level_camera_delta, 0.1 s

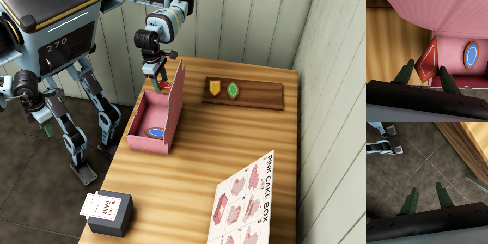R -476 956 774, 0 100 0, 71 0 -71, 40. L -93 997 1042, 20 98 -7, -37 1 -93, 57. Base. Camera 1118, 0 77 64, 100 1 0

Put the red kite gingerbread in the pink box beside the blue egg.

R500500500500500500500 L492500461499490498496 B500500500
